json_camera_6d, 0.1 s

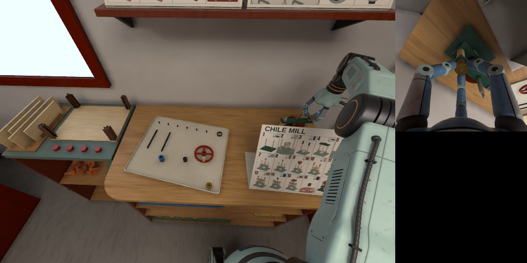R 545 -73 743, -3 63 78, -96 19 -18, 22, tips 0 -19 146, 17 9 145, -16 10 145. Base. Camera 701, 0 -63 -77
{"arm": {"position": [0.545, -0.073, 0.743], "rotation": [0.263, 0.754, -0.603, -0.964, 0.189, -0.185], "gripper": 0.022, "thumb": [0.000, -0.019, 0.146], "index": [0.017, 0.009, 0.145], "middle": [-0.016, 0.010, 0.145]}, "base": [0.000, 0.000, 0.000]}

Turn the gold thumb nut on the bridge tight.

{"arm": {"position": [0.545, -0.072, 0.742], "rotation": [-0.212, 0.752, -0.624, -0.977, -0.180, 0.116], "gripper": 0.007, "thumb": [0.000, -0.010, 0.142], "index": [0.005, 0.004, 0.139], "middle": [-0.005, 0.003, 0.139]}, "base": [0.000, 0.000, 0.000]}
